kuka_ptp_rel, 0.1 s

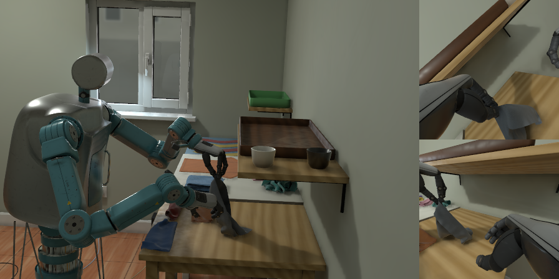R joints 31 36 -9 108 66 -65 25, 548 -192 133, -1 65 -76, 99 13 11, 38, tips 15 20 124, 21 73 125, 4 74 125. L joints 64 12 -49 109 14 -91 44, 586 16 204, 29 -7 -95, -93 21 -30, 0, tips 15 -35 126, 22 -48 125, 5 -46 124. Torso joints 224. Base. Camera 614 -1772 710, -4 98 -21, 100 4 4

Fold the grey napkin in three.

R: PTP_REL {A1 -0.72, A2 -0.27, A3 0.71, A4 0.13, A5 0.72, A6 0.43, A7 0.51}
R: GRIP(38.3)
L: PTP_REL {A1 1.96, A2 0.44, A3 -0.72, A4 1.22, A5 1.50, A6 -0.95, A7 0.98}
